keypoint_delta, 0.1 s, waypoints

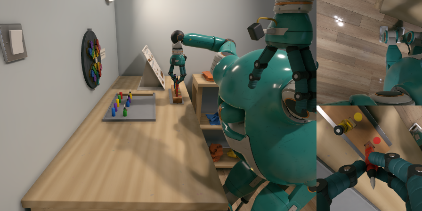R 107 312 1229, 2 100 0, 80 -1 -60, 5, tips 0 -12 145, 12 7 145, -12 13 147. L 238 132 433, 0 100 0, -25 0 97, 126, tips 0 75 145, 12 -74 147, -12 -74 147. Base. Camera 441, 0 35 94, 100 0 0

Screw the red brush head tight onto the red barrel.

R500500501508500498492500497t500514493i500494497m500485493 L500500500500500500501500500 B500500500
